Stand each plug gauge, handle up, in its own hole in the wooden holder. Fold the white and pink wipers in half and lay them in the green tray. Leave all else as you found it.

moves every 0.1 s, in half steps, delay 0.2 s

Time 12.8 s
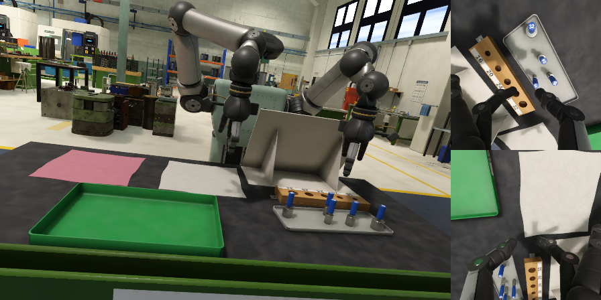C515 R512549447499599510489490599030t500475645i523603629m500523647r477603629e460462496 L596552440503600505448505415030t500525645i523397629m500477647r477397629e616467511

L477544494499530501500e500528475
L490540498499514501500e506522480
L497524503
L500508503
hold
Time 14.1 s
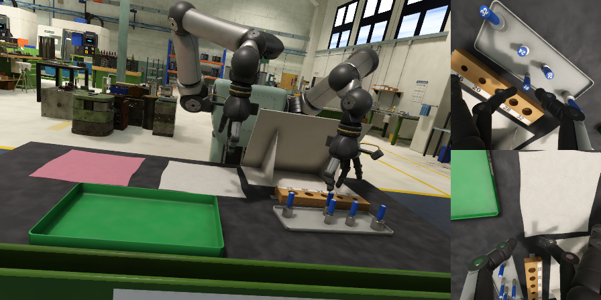C515 R512549446499599510489490599030t500475645i523603629m500523647r477603629e460462496 L589563437503600503425505434030t500525645i523397629m500477647r477397629e616473504

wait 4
L497512506e504516487
L496526507e513528482
L498532507501500499500e510528482
L499530504t500499500m500502500
L499528504t500495500m500505500
L499522504t500492500m500509500
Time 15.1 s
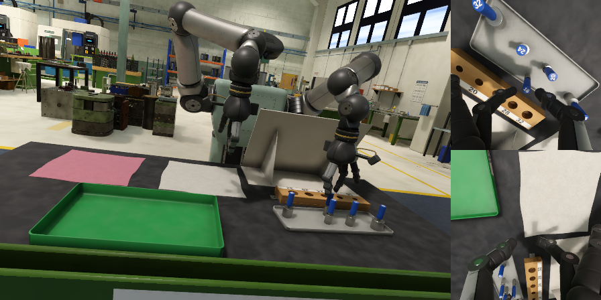C515 R512549446499599510489490599030t500475645i523603629m500523647r477603629e460462496 L589568438504600504425505434030t500525645i523397629m500477647r477397629e618476502

L500512503t500489500m500505500
L499504501t500496500m500505500
Lt500496500m500505500
Lt500498499m500505498
Lt500492497i500505504m500513495r500505504
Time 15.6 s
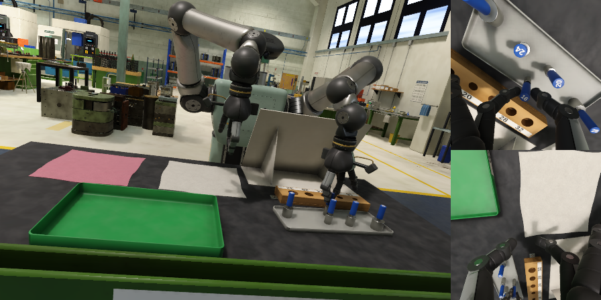C515 R512549446499599510489490599030t500475645i523603629m500523647r477603629e460462496 L589573438504600504425506434015t500516645i523397629m500484647r477397629e619479501

L500494503t500487495i500506505m500519491r500506505
L500472503t500487494i500506505r500506505
L500446503t500486494i500506505m500519491r500506505
L499416501i500506505m500520491r500506505
L501400504500498500500t500486494i500507505m500521490r500507505
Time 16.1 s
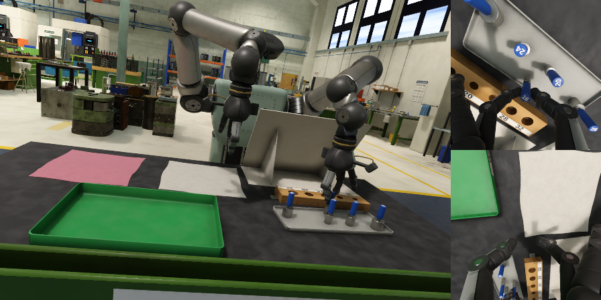C515 R512549446499599510489490599030t500475645i523603629m500523647r477603629e460462496 L589571438504600504425506434010t500515644i523402633m500487646r477402633e619478501

L521408519500482500500i500507504r500507504
L542434535500464500500i500507504r500507504e514466540
L562466546500450500500i500507504r500507504e536476546
L570490552500444500500i500507504r500507504e557494542
L573502555501442499500i500507504r500507504
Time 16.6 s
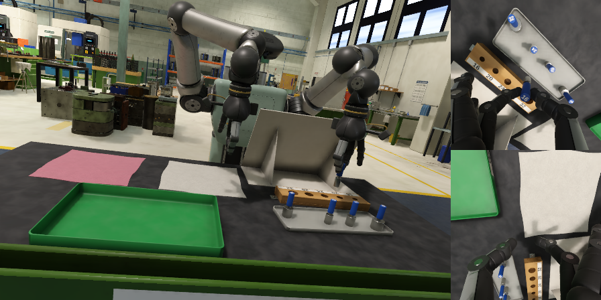C515 R512549446499599510489490599030t500475645i523603629m500523647r477603629e460462496 L593549442503600504435505424010t500515644i523412640m500487646r477412640e618468510

L574502556501440499500e560504545
L570502555501442499500i500504502r500504502e553502552
L567510555501444499500e556510546
L556540546501452499500e560528531
L541568533501466499500e554542512
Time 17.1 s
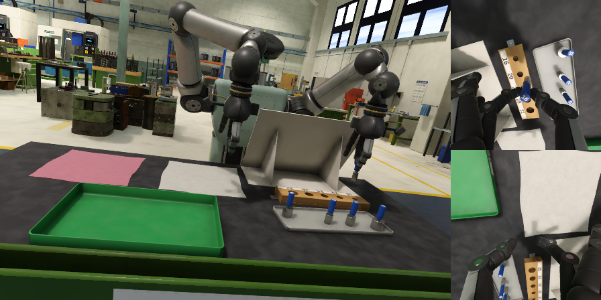C515 R512549446499599510489490599030t500475645i523603629m500523647r477603629e460463496 L613549456501600505484505401010t500515644i523420644m500487646r477420645e635467524

L521570516501482499500
L504552504
L497526503499500499500
Le506512494
hold
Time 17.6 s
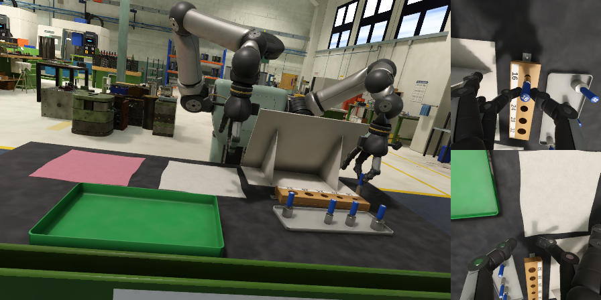C515 R513549446499599510489490599030t500475645i523603629m500523647r477603629e460463496 L623563463499600506511506401010t500515644i523421645m500487646r477421645e647476528

hold
hold
hold
hold
hold
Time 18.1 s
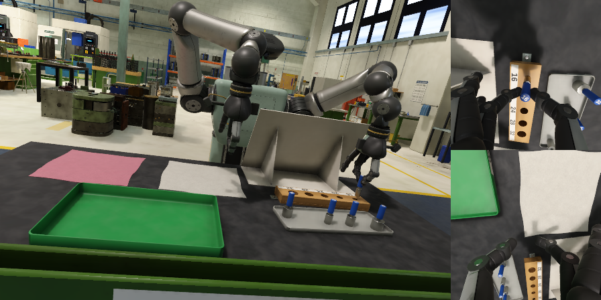C515 R512549447499599510489490599030t500475645i523603629m500523647r477603629e460463497 L623564463500600505511505401010t500515644i523421645m500487646r477421645e648478528

hold
hold
L496498501
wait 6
L497504503
L496510504501500501500
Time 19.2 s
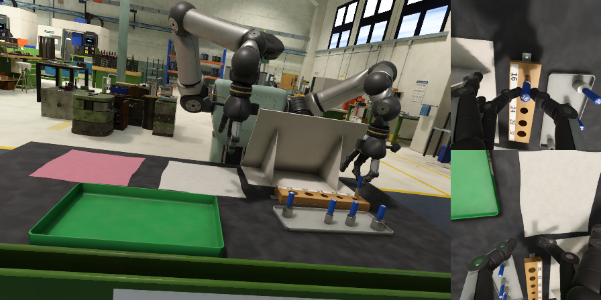C515 R512549447499599510489490599030t500475645i523603629m500523647r477603629e460463497 L622564463500600505511505401010t500515644i523421645m500487646r477421645e648477528

L494512503
L497512500
L499510501
L499508501
L497504503
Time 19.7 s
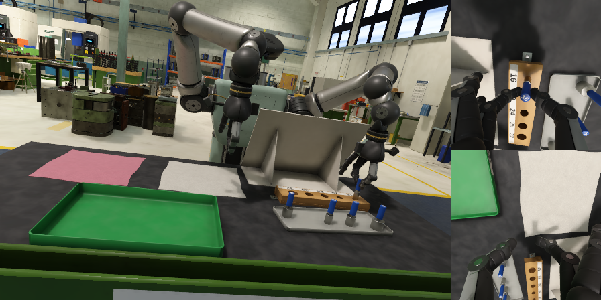C515 R512549446499599510489490599030t500475645i523603629m500523647r477603629e460463497 L622568463499600506511506401010t500515644i523421645m500487646r477421645e649479527

hold
hold
hold
L499504501
L499510501t500489496m500516493
L500514503t500496499m500506498
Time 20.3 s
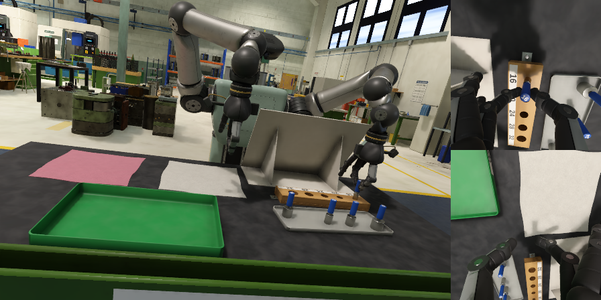C515 R512549447499599510489490599030t500475645i523603629m500523647r477603629e460463497 L622569463499600506511506401010t500515644i523421645m500487646r477421645e649480527

L499512501t500501500m500499500
hold
L497498503t500501500
Lt500501500m500500499
L499494501t500503500m500498500
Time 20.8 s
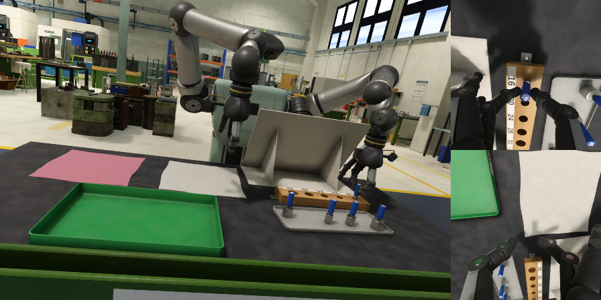C515 R512549446499599510489490599030t500475645i523603629m500523647r477603629e460463497 L622572463499600506511506401014t500516645i523421645m500485647r477421645e650481526

L499476501t500508500i500492496m500492500r500492496
L497454500t500508500i500486492r500486492
L486432491500496500500t500506500i500486492r500486492
L473426476500492500500i500487491r500487491e458462485
L451450453499486499500t500501500i500488491r500488491e441470460
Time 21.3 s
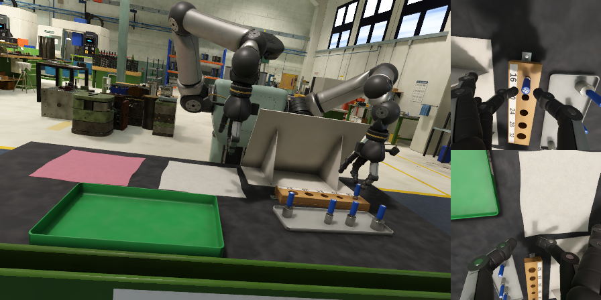C515 R512549447499599510489490599030t500475645i523603629m500523647r477603629e460463497 L622565463499600506511506401027t500523645i523413640m500479646r477413640e649479527

L433478431499482499500
L425496423500480500500i500494495r500494495
L426500424500478500500
L426500424499478499500
L426498427499478499500
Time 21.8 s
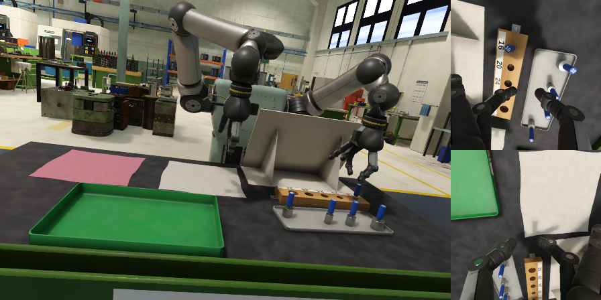C515 R512549446499599510489490599030t500475645i523603629m500523647r477603629e460463496 L606556446498600506526506404030t500525645i523399630m500477646r477399630e634474516

L430506431499480499500
L440516438499484499500
L462530461499490501500
L485536487499494501500
L499522501
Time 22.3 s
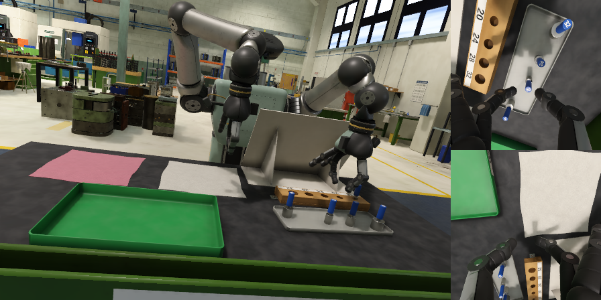C515 R512549446499599510489490599030t500475645i523603629m500523647r477603629e460463497 L588559427498600506543506410030t500525645i523398629m500477646r477398629e611479498

L501506504
L500498503
hold
hold
hold
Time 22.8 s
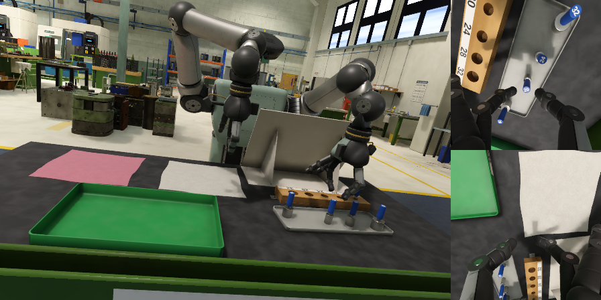C515 R512549447499599510489490599030t500475645i523603629m500523647r477603629e460462497 L588563426498600505545506411030t500525645i523398629m500477646r477398629e611482495

hold
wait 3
L501500504
hold
hold
hold
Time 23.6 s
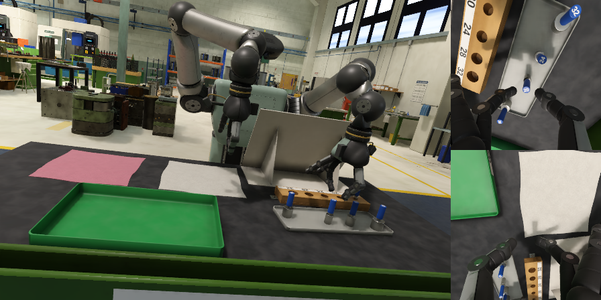C515 R512549446499599510489490599030t500475645i523603629m500523647r477603629e460463497 L588563426498600505545506411030t500525645i523398629m500477646r477398629e611482495

L492510500
L484520498
L487526498
L494528500t500499500m500501500
L500530503t500495500m500505500
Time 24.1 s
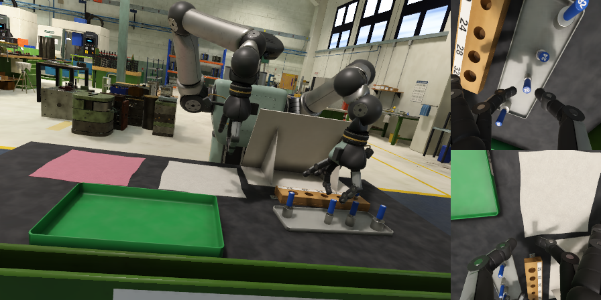C515 R512549446499599510489490599030t500475645i523603629m500523647r477603629e460463497 L586566426498600505545506411030t500525645i523398629m500477646r477398629e611483494

L501526504t500492500m500508500
Lt500490500m500510500
L500502503t500496499i500501501m500506498r500501501
L499498501t500499500i500499500m500501500r500499500
Lt500498499m500503499
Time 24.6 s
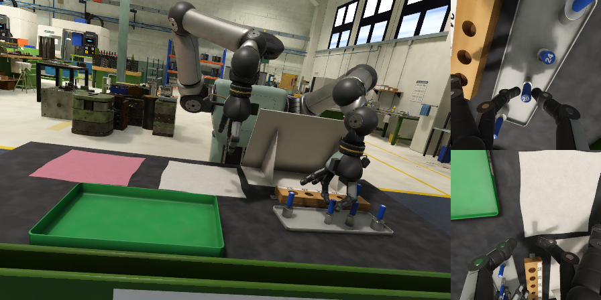C515 R512549446499599510489490599030t500475645i523603629m500523647r477603629e460463497 L586573426498600505545506411015t500517645i523398629m500485647r477398629e612487493

Lt500491497i500502502m500512496r500502502
L500494503t500486495i500506505m500521491r500506505
L500474503t500484494i500508507m500522490r500508507
L500446503i500507506r500507506e479472510
L504418510499502499500i500506505m500522490r500506505e474454519
L510404521499506499500i500506504r500506504e475442532
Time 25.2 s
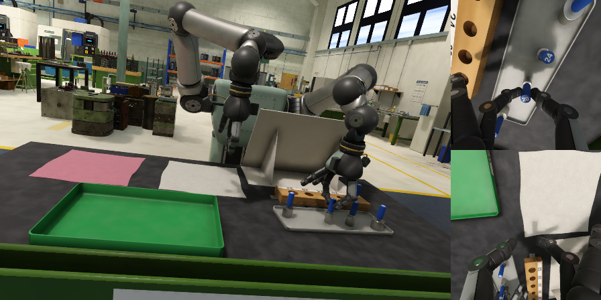C515 R512549446499599510489490599030t500475645i523603629m500523647r477603629e460463497 L586571425498600505545506411010t500515644i523402633m500488646r477402633e612486493

L528414546500512500500e506440550
L544438571501518501500e543448561
L557466587501524501500t500486494i500505503m500521490r500505503
L562488596500526500500i500506503r500506503
L561500597500526500500
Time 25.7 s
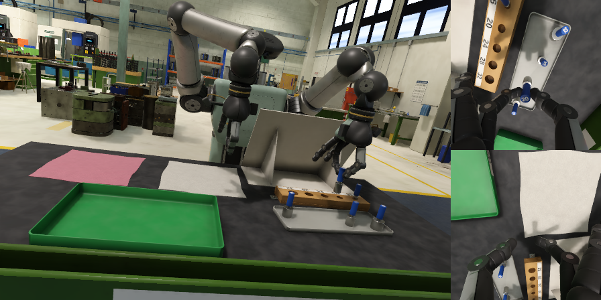C515 R512549447499599510489490599030t500475645i523603629m500523647r477603629e460462496 L591550434498600505537505407010t500515644i523410639m500487646r477410639e614471505

L557510593501526499500t500487494i500505502r500505502
L546538576501520499500i500505502r500505502
L529564553501514501500i500505503r500505502
L515566527
L504552510501502499500
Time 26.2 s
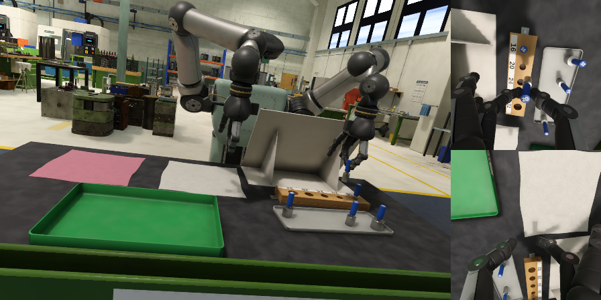C515 R512549447499599510489490599030t500475645i523603629m500523647r477603629e460462496 L607553459500600504514504401010t500515644i523418643m500487646r477418643e637469524

L497526503
L496506501
Li500499499r500501501
hold
hold
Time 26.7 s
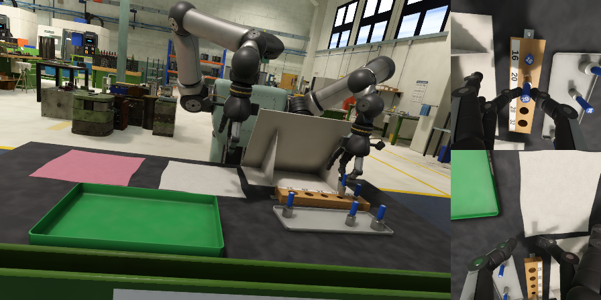C515 R512549446499599510489490599030t500475645i523603629m500523647r477603629e460462496 L609564462500600505511505401010t500515644i523422645m500487646r477421644e642474524

Li500501500
hold
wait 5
L497504503500500503500
L499512504
L500512503
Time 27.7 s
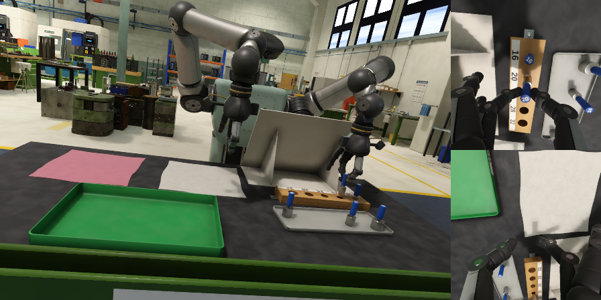C515 R512549446499599510489490599030t500475645i523603629m500523647r477603629e460462496 L609564462500600505511505401010t500515644i523422645m500487646r477422645e642474524

L499510501
L499510501
L499510501
hold
hold
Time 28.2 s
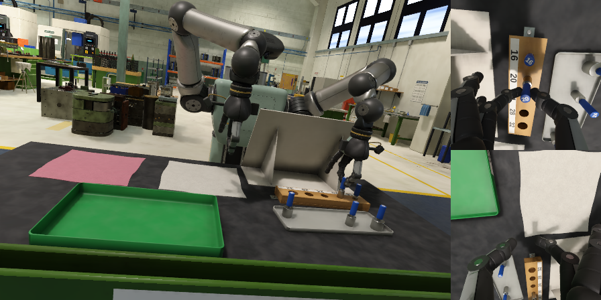C515 R512549446499599510489490599030t500475645i523603629m500523647r477603629e460462496 L609568462498600505511506401010t500515644i523422645m500487646r477422645e644476523

hold
L497504503
L497510503t500490496m500516493
L499512501t500497499m500506498
L499512501t500501500m500499500
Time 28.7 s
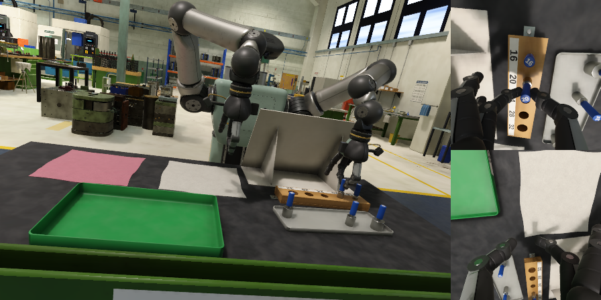C515 R512549447499599510489490599030t500475645i523603629m500523647r477603629e460462496 L609569462498600505511506401010t500515644i523422645m500487646r477422645e644477523

hold
L500500503t500501500
Lm500500499
L499494501t500503500m500498500
L497476503t500507500i500492496m500492500r500492496
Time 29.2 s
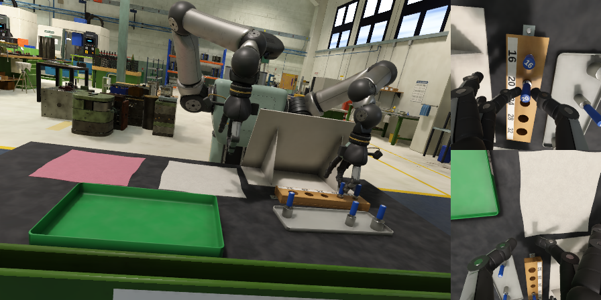C515 R512549446499599510489490599030t500475645i523603629m500523647r477603629e460462496 L609572462498600505511506401014t500517645i523422645m500485646r477422645e644478522

L497456500t500508500i500484491r500486492
L496434487t500505500i500483491r500486492
L492426472i500484489r500487491
L485448442i500489492r500488492
L481478415i500493494r500490493
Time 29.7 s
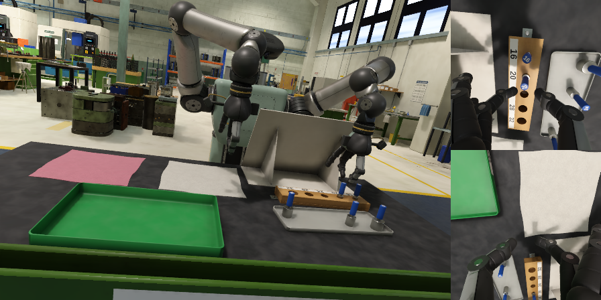C515 R512549447499599510489490599030t500475645i523603629m500523647r477603629e460462496 L609561460498600505511505401029t500524645i523407637m500478646r477410638e642475523

L480496402r500493495e413502425
L479502401499500499500i500499499
L480508411r500499499
L483518425
L491528453499500499500i500496496
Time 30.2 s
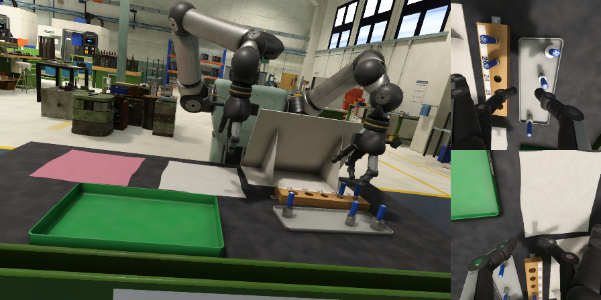C515 R512549446499599510489490599030t500475645i523603629m500523647r477603629e460463496 L604557436499600506511506401029t500524645i523401632m500477646r477398630e623473508

L497532483i500497497
L500520497i500497497
L500506503i500498498
hold
hold
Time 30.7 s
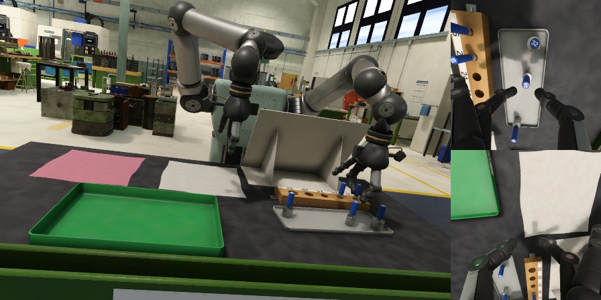C515 R512549446499599510489490599030t500475645i523603629m500523647r477603629e460462497 L602563427499600506511506401029t500524645i523400632m500477646r477398629e614479499

hold
hold
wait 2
L500512506
L500526506
L501530504
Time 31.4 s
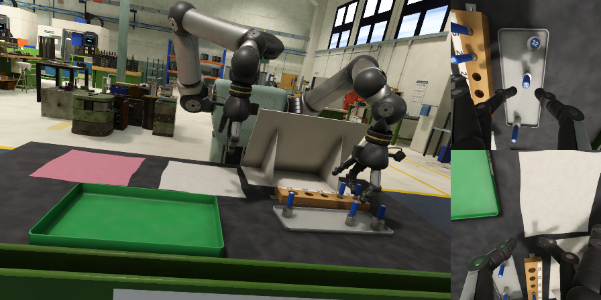C515 R512549446499599510489490599030t500475645i523603629m500523647r477603629e460463497 L602563427499600505511505401029t500524645i523401632m500477646r477398629e615479499

L501528504t500498500m500501500
L499526504t500495500m500504500
L499520504t500492500m500508500
L500510503t500493500m500510500
Lt500496499m500506499r500501501
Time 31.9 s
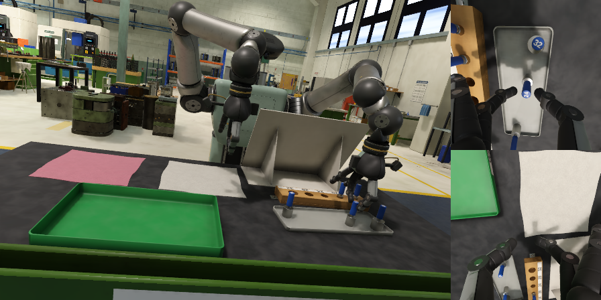C515 R512549446499599510489490599030t500475645i523603629m500523647r477603629e460463497 L602571427499600505511506401027t500523645i523401632m500478646r477398629e618483498

Lt500499500m500500501r500500499
Lt500498499m500502499
Lt500493498i500498499m500511496r500502502
L497496503t500487495i500502501m500520491r500504504
L497478503t500485493i500505504m500523489r500506505
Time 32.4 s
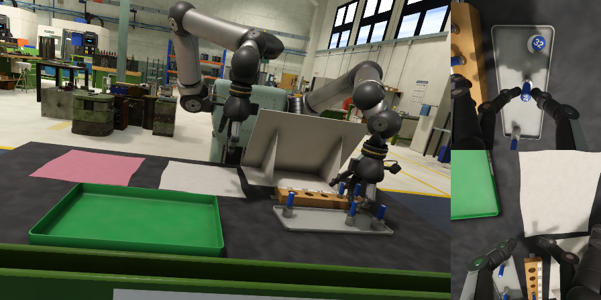C515 R512549446499599510489490599030t500475645i523603629m500523647r477603629e460462497 L602572427499600505511505401015t500517645i523401632m500485647r477399630e618483497

L499454504t500485494i500506505m500521490r500506505
L498428507i500506505m500521490r500506505
L496412513i500507505r500507505
L491412537
L486430563r500506504
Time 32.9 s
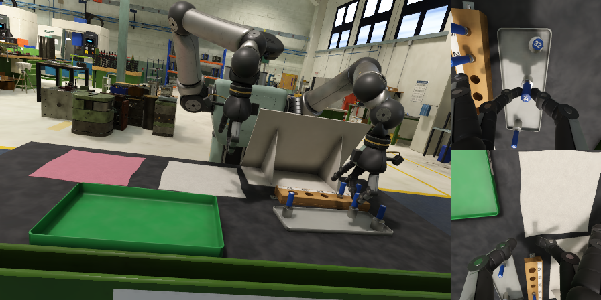C515 R512549446499599510489490599030t500475645i523603629m500523647r477603629e460462497 L602564428499600505511505401010t500515644i523406636m500488646r477404635e616479499

L483456583i500503502r500506504
L482480596i500503502r500506504e554474559
L482502599e559486555
L480516594r500501500
L485542571
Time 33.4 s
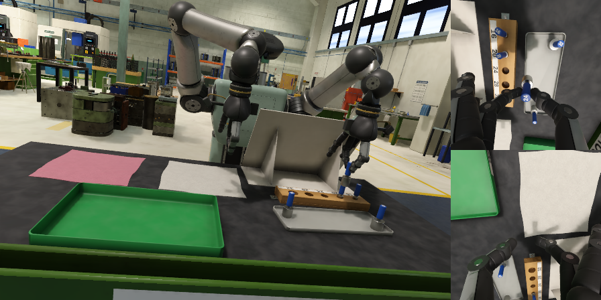C515 R512549447499599510489490599030t500475645i523603629m500523647r477603629e460463497 L598549445500600505511505401010t500515644i523412641m500488646r477414642e624469513

L489564544
L494562520r500503501
L497544506500500500500
L499522504r500505502
Lr500505502
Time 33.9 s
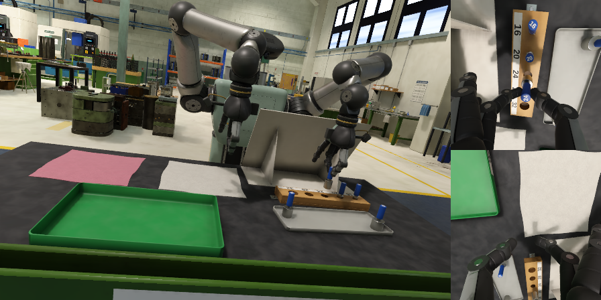C515 R512549446499599510489490599030t500475645i523603629m500523647r477603629e460463496 L595561460499600505511505401010t500515644i523414642m500488646r477416642e636473519

hold
hold
hold
hold
hold
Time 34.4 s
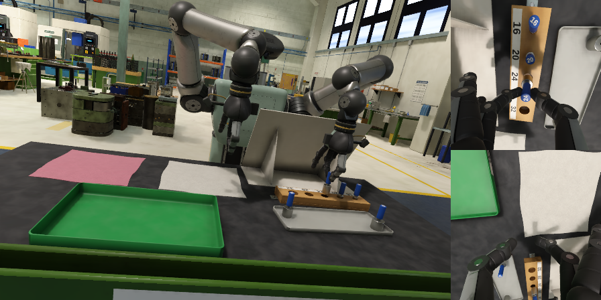C515 R512549447499599510489490599030t500475645i523603629m500523647r477603629e460462496 L595564461499600505511505401010t500515644i523414642m500488646r477422645e637474518

hold
L499504501
L499510501
L499512501
L499512501499500501500
L499510501
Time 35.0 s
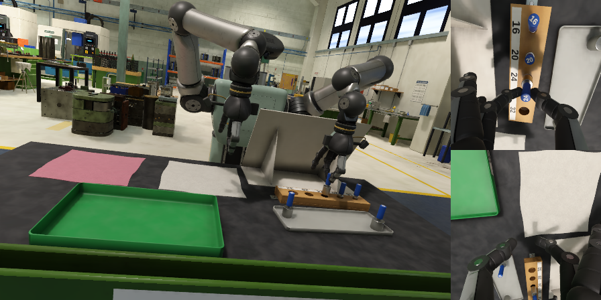C515 R512549447499599510489490599030t500475645i523603629m500523647r477603629e460463496 L595565461499600505511505401010t500515644i523414642m500488646r477422645e637475517

L500508503
L500504503
hold
hold
hold
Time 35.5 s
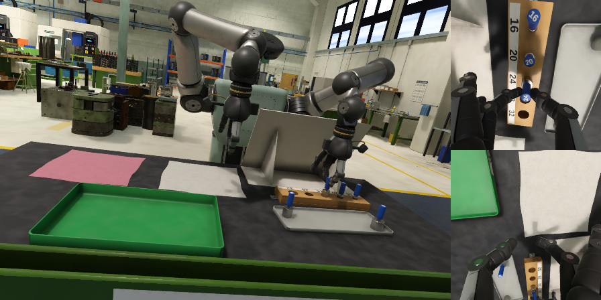C515 R512549447499599510489490599030t500475645i523603629m500523647r477603629e460463496 L595568460499600504511505401010t500515644i523414642m500488646r477422645e639477517

L499504501
L499510501t500489495m500516493
L499514501t500496499m500506498e493502493
L499512501t500501500m500499500
hold
Lt500501500
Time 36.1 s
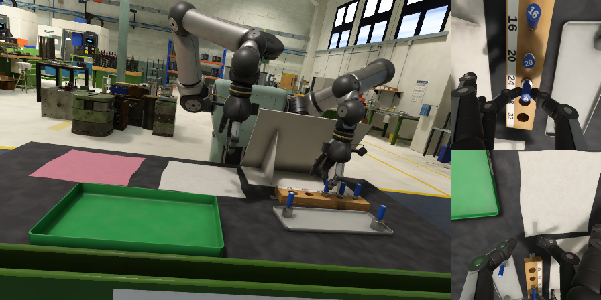C515 R512549446499599510489490599030t500475645i523603629m500523647r477603629e460463496 L595571460499600505511505401011t500516644i523414642m500487646r477422645e638477516

Lt500501500m500500499
L500496503t500503500m500498500
L499476501t500508500i500495496m500492500r500492496
L496452501i500491494m500492500r500486493
L486434491t500505500i500487491m500494500r500486492
L469426477i500490492r500487491
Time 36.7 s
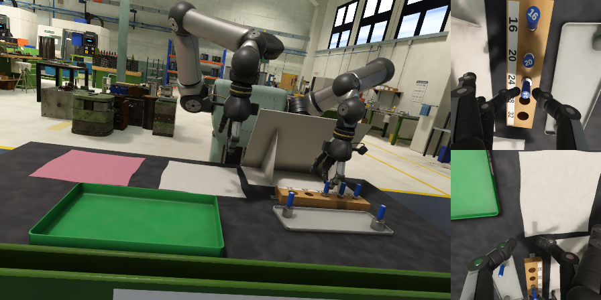C515 R512549446499599510489490599030t500475645i523603629m500523647r477603629e460463497 L595568460499600504511505401022t500521645i523412640m500481646r477419643e638477517

L445448455501500499500i500494495r500488491
L424480440
L418498432i500493494
L419500434i500496496r500497497e403506443
L419498434i500496496e396510448
